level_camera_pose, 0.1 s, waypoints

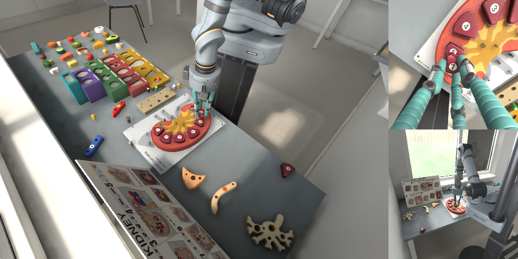R 52 572 520, 1 100 0, -77 0 -63, 27. Base. Camera 653, 3 80 60, 100 -4 0
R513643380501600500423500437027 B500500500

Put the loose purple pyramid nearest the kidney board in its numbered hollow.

R509643389500600500402501479021
